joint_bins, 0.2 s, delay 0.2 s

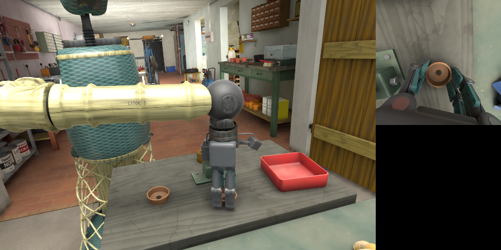R joints 96 -1 85 82 -84 -86 -158, 693 288 23, 0 -1 -100, 86 -50 1, 52. Torso joints 486. Camera 1110 90 362, -91 26 -33, 30 95 -8

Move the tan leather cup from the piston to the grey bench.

128 128 128 128 128 128 128 169 128
